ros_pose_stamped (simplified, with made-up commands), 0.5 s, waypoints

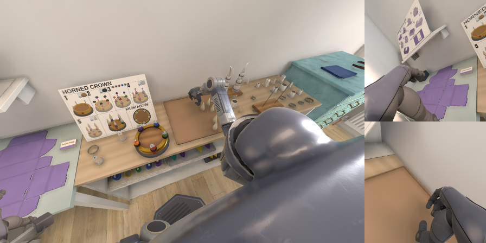R 522 -463 88, 4 0 -100, 100 -5 4, 17, tips 17 25 106, 17 69 108, 6 43 74, -10 40 66, -21 39 60. L 400 329 202, 54 17 -83, -79 -24 -56, 96, tips 15 12 123, 21 -106 124, 4 -106 125, -13 -107 122, -28 -104 102. Base. Head -37 52. Camera 93 -46 634, 50 -37 -78, -60 -80 0
right_pose: {position: {x: 0.5217, y: -0.4631, z: 0.0877}, orientation: {x: 0.723, y: 0.691, z: 0.017, w: 0.013}}
right_gripper: {position: 0.0169}
right_thumb: {thumb_x: 0.0171, thumb_y: 0.0245, thumb_z: 0.1064}
right_index: {index_x: 0.0171, index_y: 0.0694, index_z: 0.1082}
right_middle: {middle_x: 0.0060, middle_y: 0.0434, middle_z: 0.0742}
right_ring: {ring_x: -0.0097, ring_y: 0.0405, ring_z: 0.0660}
right_little: {little_x: -0.0213, little_y: 0.0387, little_z: 0.0598}
left_pose: {position: {x: 0.4000, y: 0.3288, z: 0.2017}, orientation: {x: -0.768, y: 0.568, z: -0.175, w: 0.238}}
left_gripper: {position: 0.0960}
left_thumb: {thumb_x: 0.0150, thumb_y: 0.0120, thumb_z: 0.1231}
left_index: {index_x: 0.0211, index_y: -0.1057, index_z: 0.1242}
left_middle: {middle_x: 0.0040, middle_y: -0.1062, middle_z: 0.1253}
left_ring: {ring_x: -0.0125, ring_y: -0.1069, ring_z: 0.1215}
left_little: {little_x: -0.0281, little_y: -0.1044, little_z: 0.1022}
base: {forward: 0.0000, left: 0.0000, turn_left: 0.000}
head: {pan: -0.642, tilt: 0.901}

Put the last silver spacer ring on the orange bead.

right_pose: {position: {x: 0.5090, y: -0.6249, z: 0.0538}, orientation: {x: 0.794, y: 0.607, z: 0.014, w: 0.015}}
right_thumb: {thumb_x: 0.0170, thumb_y: 0.0243, thumb_z: 0.1064}
right_index: {index_x: 0.0171, index_y: 0.0695, index_z: 0.1081}
right_middle: {middle_x: 0.0060, middle_y: 0.0435, middle_z: 0.0737}
right_ring: {ring_x: -0.0097, ring_y: 0.0405, ring_z: 0.0661}
right_little: {little_x: -0.0211, little_y: 0.0388, little_z: 0.0598}
left_pose: {position: {x: 0.4000, y: 0.3286, z: 0.2019}, orientation: {x: -0.768, y: 0.568, z: -0.175, w: 0.238}}
base: {forward: -0.0003, left: -0.0001, turn_left: 0.000}
